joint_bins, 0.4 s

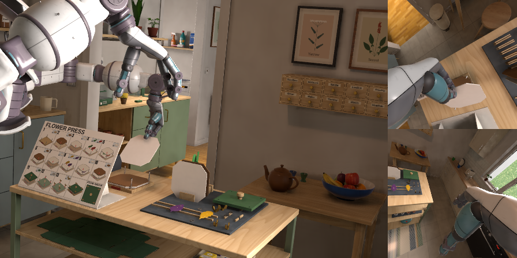R joints 96 105 -40 124 -79 88 -157, 392 -514 532, 1 -1 -100, 100 0 1, 119, tips 21 -14 152, 30 130 154, 6 130 155. L joints 109 62 -96 94 96 -95 81, 638 372 219, -51 -45 -74, -43 -60 67, 0, tips 22 -50 152, 25 -68 154, 9 -56 79. Torso joints 532. Base. Camera 69 -1783 687, 34 92 -18, 94 -33 8

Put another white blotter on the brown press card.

128 128 127 128 128 128 127 255 128 128 128 128 128 128 128 128 128 102 128 125 103 154 131 96 1 128 128 128 128 128 128 128 128 128 128 128 128 128
